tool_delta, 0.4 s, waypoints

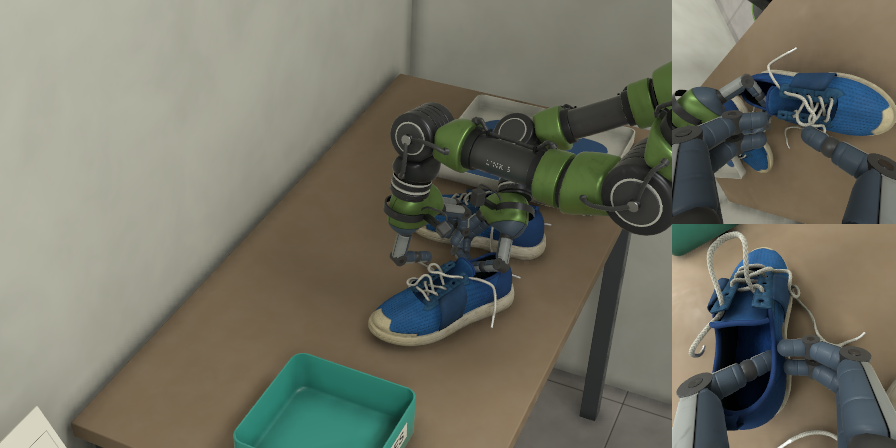R 202 1159 1464, -58 74 -32, -48 0 88, 1, tips 0 -14 127, 12 3 127, -12 6 128. L 155 1075 1406, 41 88 23, -78 47 -42, 33, tips 0 26 129, 12 -24 131, -12 -24 131. Base. Camera 1213, -1 59 81, 100 1 0

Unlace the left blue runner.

R494500504500500500499t500514491i500493496m500491495 L507504512493526535484t500493499i500507499m500507499 B500500500
